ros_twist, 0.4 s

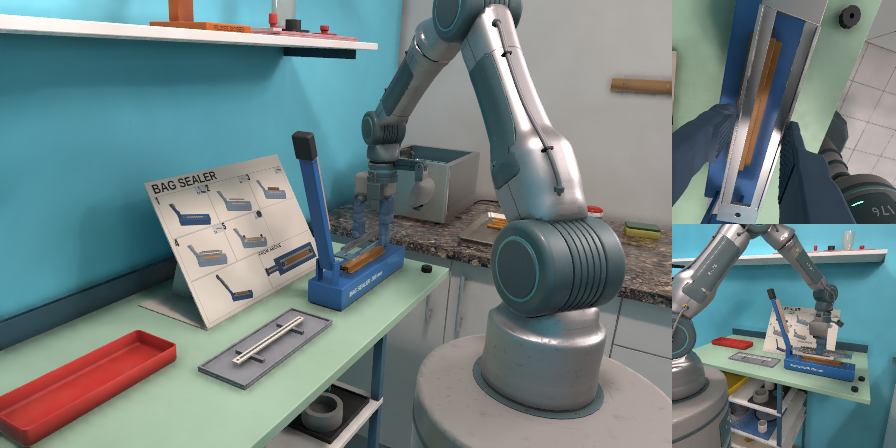R 544 174 117, -3 -4 -100, -52 -85 5, 47. Base. Camera -635 306 514, 96 -2 -30, -1 -100 4

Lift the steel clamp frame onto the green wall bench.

twist: {linear: {x: -0.090, y: -0.148, z: -0.059}, angular: {x: 0.00, y: 0.00, z: 0.00}}
gripper: {position: 0.041}
cmd_vel: {linear: {x: 0.000, y: 0.000}, angular: {z: 0.000}}
